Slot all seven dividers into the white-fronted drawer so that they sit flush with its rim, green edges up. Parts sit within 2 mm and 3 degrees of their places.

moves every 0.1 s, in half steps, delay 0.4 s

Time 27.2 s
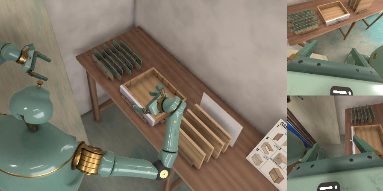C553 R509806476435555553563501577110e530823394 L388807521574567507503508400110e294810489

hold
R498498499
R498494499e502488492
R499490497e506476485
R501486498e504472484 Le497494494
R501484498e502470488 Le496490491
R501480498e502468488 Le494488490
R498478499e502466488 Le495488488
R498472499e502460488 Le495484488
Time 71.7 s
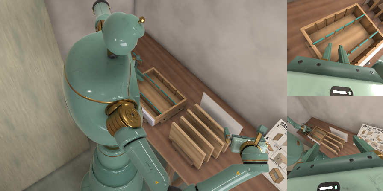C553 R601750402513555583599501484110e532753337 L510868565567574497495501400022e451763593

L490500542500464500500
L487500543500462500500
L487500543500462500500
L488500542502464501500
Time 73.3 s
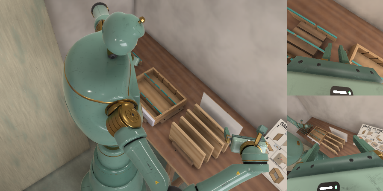C553 R601750402513555583599501484110e532753337 L499868603531573561588501453022e450766592

L485498540500464500500e500510496
L484500537499464502500
L485500535499464502500
L486498538502464501500
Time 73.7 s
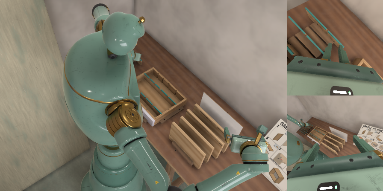C553 R601750402513555583599501484110e532753337 L495868612513573567598502480022e450768591

L484500537502462501500
L485500535500462500500
L485498535500464500500
L485498535500464500500
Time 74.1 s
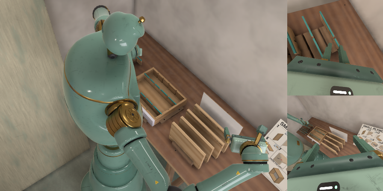C553 R601750402513555583599501484110e532753337 L492868620493573568600502508022e451771590

L485502535500464500500
L488508534500466500500
L489510533502468501500
L490510526502474501500
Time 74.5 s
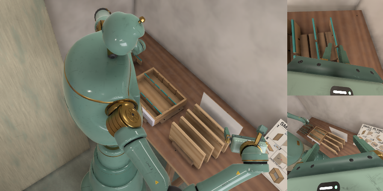C553 R601750402513555583599501484110e532753337 L488868628474573563593502536022e454774589

L492510518500480500500
L494508510500486500500
L497502505
hold
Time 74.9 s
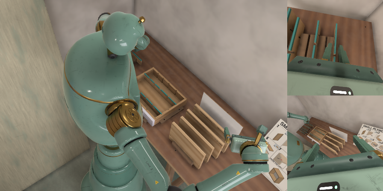C553 R601750402513555583599501484110e532753337 L486871635459573555582502557022e459780586

hold
L500502500
L499512502
L501524503501500498500
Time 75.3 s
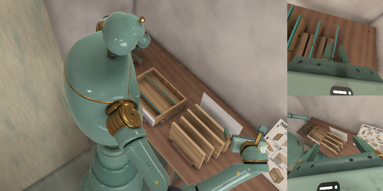C553 R601750402513555583599501484110e532753337 L485872636456573552578503562022e461782585

L501532503
L500538500
L500534500
L500526500
L500516500
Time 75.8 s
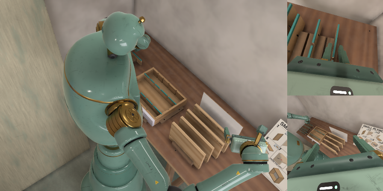C553 R601750402513555583599501484110e532753337 L485875636456573553578502563022e463786583

L500508500
hold
hold
L500500500500498500478
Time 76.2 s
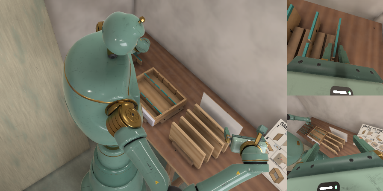C553 R601750402513555583599501484110e532753337 L485882636456573553578502562022e467790579

hold
hold
hold
hold
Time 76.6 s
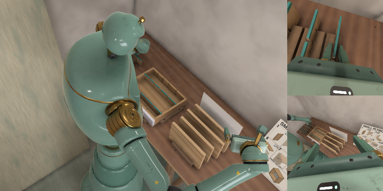C553 R601750402513555583599501484110e532753337 L485883636456573553578502562022e468791579

hold
L500488500
L500472500
L498454499
L498444499500500500500
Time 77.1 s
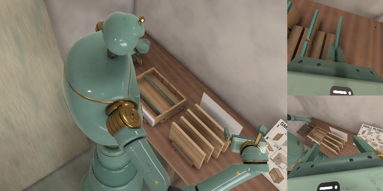C553 R601750402513555583599501484110e532753337 L485883636456573553578502563005e468791579

L498438499
L499442497
L505454487500506500500
L515468474500512500500
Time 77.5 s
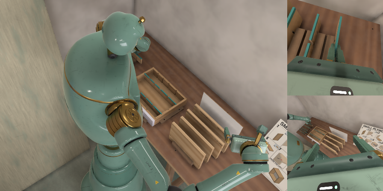C553 R601750402513555583599501484110e532753337 L485876636456573553578501563005e461784584

L524480456499518502500
L531488444499526502500
L538494432500532500500
L542498425500534500500
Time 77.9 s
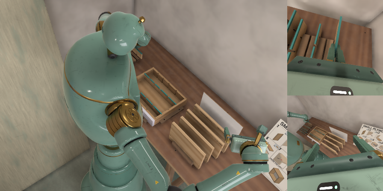C553 R601750402513555583599501484110e532753337 L486865634459573555580501560005e457775589

L544502422500534500500
L547502421500536500500
L547500421500536500500
L546500423500536500500
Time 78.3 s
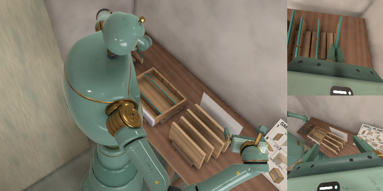C553 R601750402513555583599501484110e532753337 L494862621471573562591502541005e455775589

L547500421500536500500
L547500421501536498500
L545500420501536498500
L546500418500536500500
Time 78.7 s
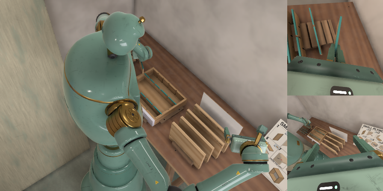C553 R601750402513555583599501484110e532753337 L505862603489573568599502515005e455781585

L546500418500536500500
L547500416500536500500
L547500416498536499500
L546502418498536499500
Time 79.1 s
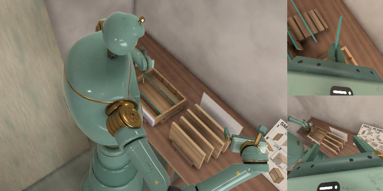C553 R601750402513555583599501484110e532753337 L515863585508573568599502487005e457788580

L546504418500536500500
L545506415500536500500
L544508417498536499500e537518479
L544510417498536499500e540516481
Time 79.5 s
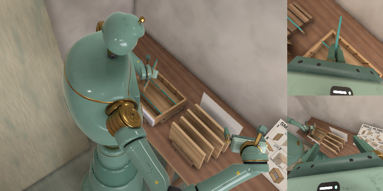C553 R601750402513555583599501484110e532753337 L526863567526573563592502460005e462795575

L539512426500532500500
L533514438500528500500
L525514452498522499500
L516510468497514501500
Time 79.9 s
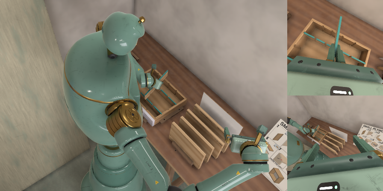C553 R601750402513555583599501484110e532753337 L537864548543573554577502436005e469800569

L507508483
L501508494500502500500
hold
L499500502
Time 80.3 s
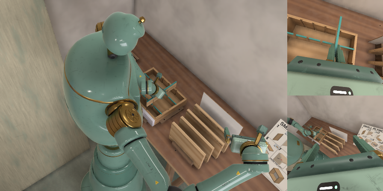C553 R601750402513555583599501484110e532753337 L544867535552573544563502423005e475802566

hold
hold
hold
L497504501
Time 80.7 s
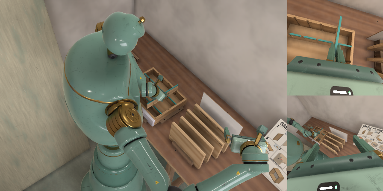C553 R601750402513555583599501484110e532753337 L544868534553573543562502421005e475803565

L496508503
L496508503
L499508502
L499508502
L500508500
L500510500
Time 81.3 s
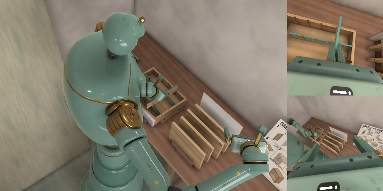C553 R601750402513555583599501484110e532753337 L544870534553573544562502421005e475803565

L498512499
L498512499500500500500
L498512499
L497512501
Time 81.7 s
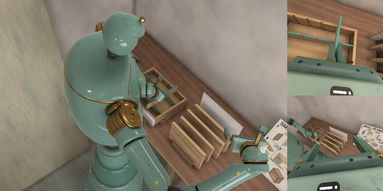C553 R601750402513555583599501484110e532753337 L544872534553573543562502421005e475803565

L499510502
L499510502
L499510502
L499510502
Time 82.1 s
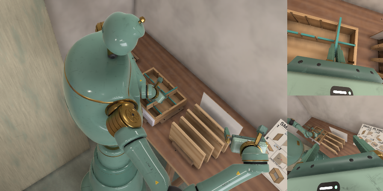C553 R601750402513555583599501484110e532753337 L544875534553573543562502421005e476804564

L499510502
L500510500
L500510500
L500510500
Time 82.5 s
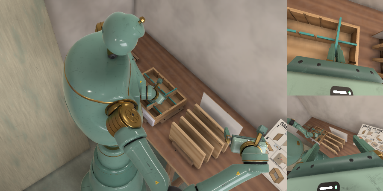C553 R601750401513555583599501484110e532753337 L544877534553573543562502421005e476804563

L498510499
L498510499
L499510502
L500510500
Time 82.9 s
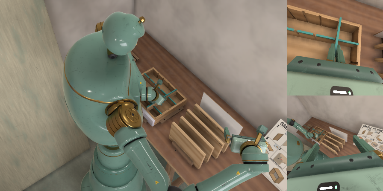C553 R601750402513555583599501484110e532753337 L544880534553573543562502421005e477805562

L500510500
L500510500
L500508500
hold
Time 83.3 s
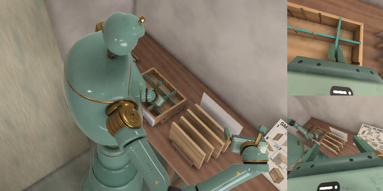C553 R601750402513555583599501484110e532753337 L544882534553573543562502421005e477805561

hold
L497504501
hold
hold
